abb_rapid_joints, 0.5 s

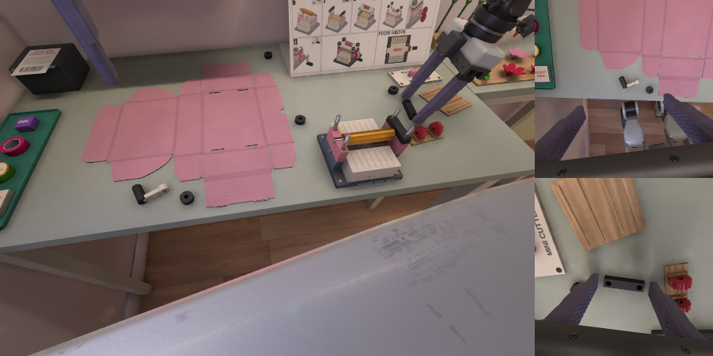R joints 106 79 -106 79 -76 85 110, 445 -517 20, 7 19 -98, -93 36 0, 82. L joints 135 30 -106 91 -52 98 -122, 419 135 245, 0 0 -100, 0 -100 0, 128. Torso joints 235. Base. Head -20 57. Camera 136 -23 390, 51 -18 -84, -33 -94 0
T_ROB_R: MoveAbsJ [105.5,79.1,-106.3,78.6,-75.7,85.5,109.9], vmax, fine, tool0;
T_ROB_R: g_MoveTo 82.2;
T_ROB_L: MoveAbsJ [135.0,29.9,-106.0,91.2,-51.5,97.5,-121.6], vmax, fine, tool0;
T_ROB_L: g_MoveTo 128.0;
Set_torso [234.8];
Set_base [0.0,0.0,0.0];
Set_head [-19.5,57.0];

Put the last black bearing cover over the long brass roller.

T_ROB_R: MoveAbsJ [105.1,79.1,-106.5,78.7,-75.6,84.8,109.7], vmax, fine, tool0;
T_ROB_R: g_MoveTo 42.2;
